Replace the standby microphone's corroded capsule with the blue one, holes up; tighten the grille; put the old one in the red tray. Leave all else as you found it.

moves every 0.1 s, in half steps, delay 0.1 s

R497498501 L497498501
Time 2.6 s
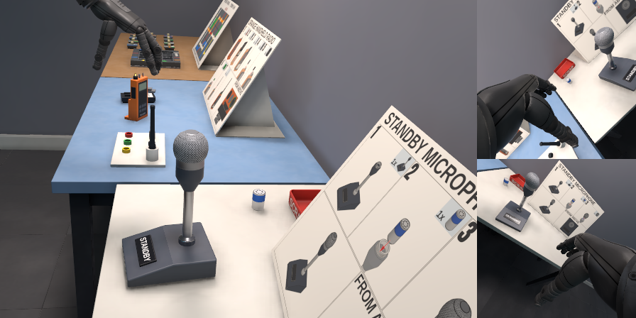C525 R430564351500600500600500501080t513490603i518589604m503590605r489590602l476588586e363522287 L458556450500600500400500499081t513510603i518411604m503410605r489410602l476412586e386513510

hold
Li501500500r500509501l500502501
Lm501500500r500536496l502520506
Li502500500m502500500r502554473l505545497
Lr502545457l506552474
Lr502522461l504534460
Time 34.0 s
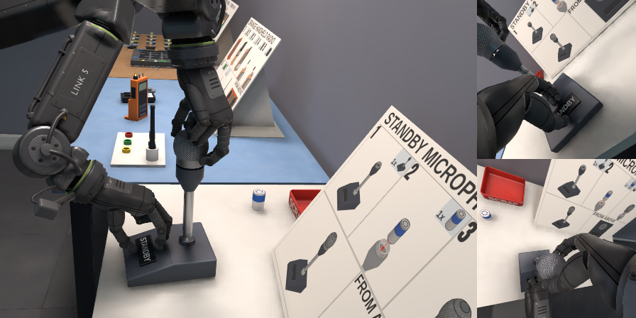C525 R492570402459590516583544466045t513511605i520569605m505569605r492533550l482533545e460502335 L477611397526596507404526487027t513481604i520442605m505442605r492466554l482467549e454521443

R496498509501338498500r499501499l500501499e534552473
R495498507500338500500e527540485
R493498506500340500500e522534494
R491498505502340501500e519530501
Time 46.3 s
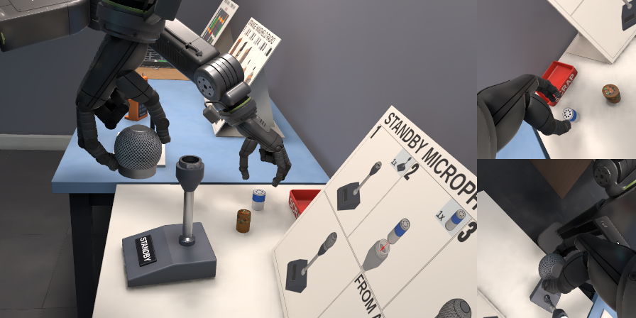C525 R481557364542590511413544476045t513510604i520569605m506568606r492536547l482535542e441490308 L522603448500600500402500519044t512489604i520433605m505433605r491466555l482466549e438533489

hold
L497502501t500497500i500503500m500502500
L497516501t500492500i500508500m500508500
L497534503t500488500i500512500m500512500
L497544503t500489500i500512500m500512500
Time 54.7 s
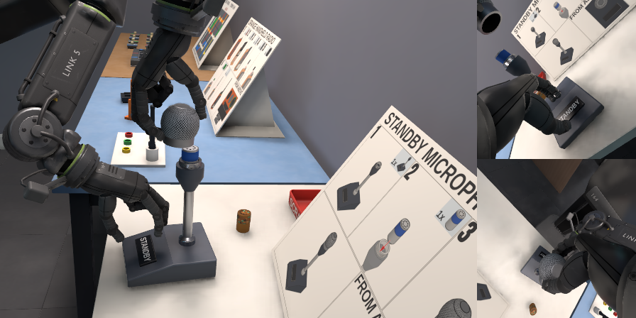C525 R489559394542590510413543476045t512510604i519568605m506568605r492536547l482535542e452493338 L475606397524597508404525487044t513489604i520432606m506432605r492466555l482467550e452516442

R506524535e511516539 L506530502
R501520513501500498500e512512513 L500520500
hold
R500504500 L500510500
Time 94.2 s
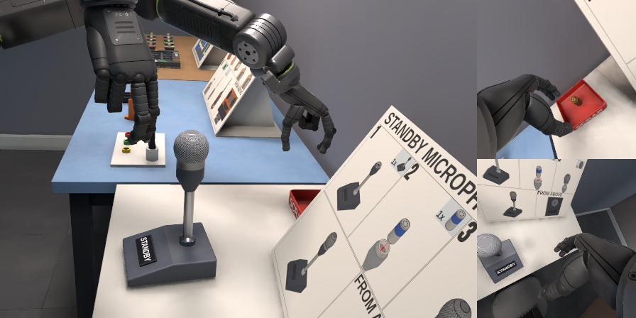C525 R474552377477593527559536428069t513498604i520580605m505580606r491534555l482533550e438485315 L539583442500600500401500486052t512493604i520428606m506428605r492466555l482468550e448526472

done
